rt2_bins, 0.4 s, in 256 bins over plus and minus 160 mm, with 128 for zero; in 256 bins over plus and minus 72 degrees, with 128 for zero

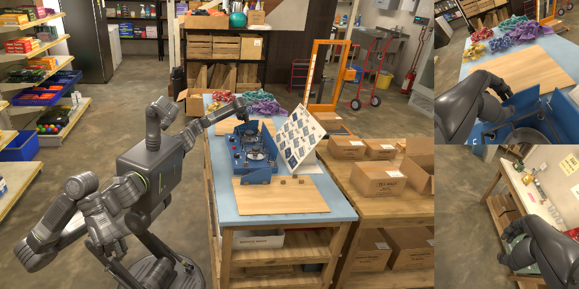R 202 -463 243, 0 0 -100, 94 -34 0, 26, tips 15 26 125, 24 67 125, 6 68 125, -10 40 66, -21 39 60. L 189 806 132, 29 22 -93, 51 -86 -4, 14, tips 15 -32 124, 24 -61 125, 6 -62 125, -10 -40 66, -22 -40 59. Base. Camera 705 -914 962, -34 80 -49, 91 41 3

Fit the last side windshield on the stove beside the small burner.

0 128 128 128 128 128 128 186 128 128 128 128 128 128 128 128 128 128 128 128 128 128 128 130 124 154 128 129 124 203 128 130 127 128 126 128 128 126 128 128 128 128 129 128 129 128 128 128
